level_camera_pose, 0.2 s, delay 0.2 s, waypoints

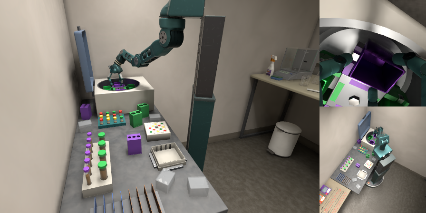R -345 447 1403, -1 100 0, 95 1 32, 76, tips 0 -46 152, 39 23 152, -40 23 152. Base. Camera 610, 1 42 91, 100 -3 0
R414612601499600500595501532076t500500500i500500500m500500500 B500500500

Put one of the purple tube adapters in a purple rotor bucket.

R414602600500600499595500531077i502501500m501499500 B500500499
